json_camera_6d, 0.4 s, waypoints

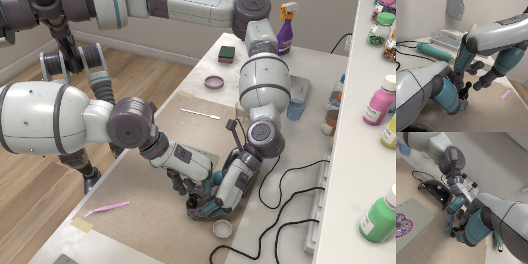R -16 147 747, 0 73 68, 97 16 -18, 12, tips 21 35 153, 23 81 155, 9 54 93. L -10 189 782, -76 46 47, 2 -70 72, 12, tips 21 -35 153, 24 -78 155, 9 -56 79. Camera 700, 0 -72 -69
{"right": {"position": [-0.016, 0.147, 0.747], "rotation": [0.236, -0.661, 0.712, 0.972, 0.159, -0.175], "gripper": 0.012, "thumb": [0.021, 0.035, 0.153], "index": [0.023, 0.081, 0.155], "middle": [0.009, 0.054, 0.093]}, "left": {"position": [-0.010, 0.189, 0.782], "rotation": [-0.655, -0.552, -0.516, 0.023, -0.697, 0.717], "gripper": 0.012, "thumb": [0.021, -0.035, 0.153], "index": [0.024, -0.078, 0.155], "middle": [0.009, -0.056, 0.079]}}

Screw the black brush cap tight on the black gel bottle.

{"right": {"position": [-0.016, 0.147, 0.747], "rotation": [0.238, -0.664, 0.709, 0.971, 0.160, -0.177], "gripper": 0.004, "thumb": [0.021, 0.040, 0.153], "index": [0.024, 0.072, 0.155], "middle": [0.009, 0.054, 0.093]}, "left": {"position": [-0.010, 0.188, 0.782], "rotation": [-0.662, -0.545, -0.516, 0.014, -0.696, 0.717], "gripper": 0.000, "thumb": [0.025, -0.063, 0.144], "index": [0.028, -0.050, 0.144], "middle": [0.009, -0.055, 0.079]}}
